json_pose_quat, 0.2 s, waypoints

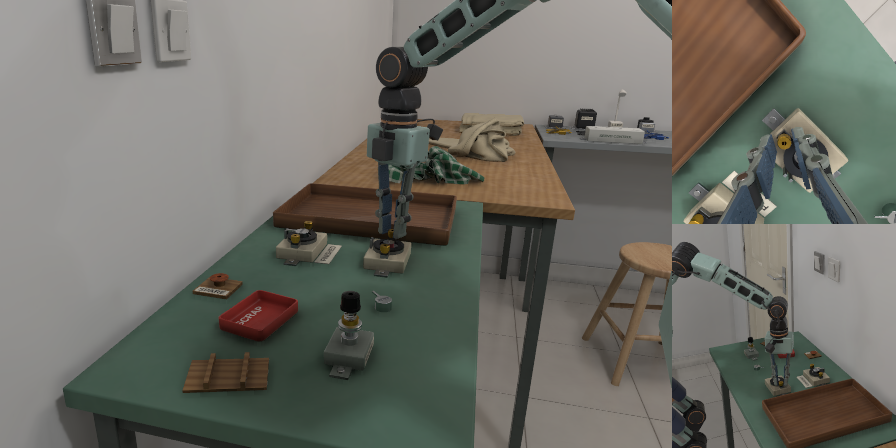R 504 -356 60, 1 0 -100, -94 34 -1, 23. Camera 208 522 388, 40 -85 -34, -90 -43 1
{"arm": {"position": [0.504, -0.356, 0.060], "rotation": [0.005, -0.576, 0.817, -0.001], "gripper": 0.023}}

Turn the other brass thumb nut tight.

{"arm": {"position": [0.504, -0.357, 0.059], "rotation": [0.007, -0.753, 0.658, 0.001], "gripper": 0.022}}
